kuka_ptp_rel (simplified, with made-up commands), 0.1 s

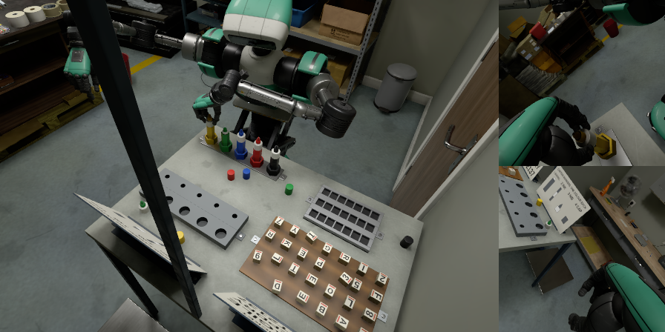R joints 135 75 -88 86 103 -84 -12, 548 -408 1062, 0 -1 -100, 90 43 0, 17, tips 15 24 124, 15 69 125, 6 43 74, -10 40 66, -22 39 60. L joints 116 32 -80 111 115 -66 -18, 398 -59 967, 0 1 -100, 13 99 1, 20, tips 15 -29 124, 25 -63 125, 6 -64 125, -10 -42 56, -22 -42 51. Torso joints 137. Base. Camera 1084 399 1639, -61 -26 -75, -43 90 3

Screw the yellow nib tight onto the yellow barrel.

R: PTP_REL {A1 0.00, A2 -0.05, A3 0.00, A4 -0.08, A5 0.00, A6 0.00, A7 -0.02}
R: GRIP(17.0)
L: PTP_REL {A1 -1.92, A2 -3.77, A3 1.73, A4 -5.24, A5 3.11, A6 -6.84, A7 -11.28}
L: GRIP(5.4)
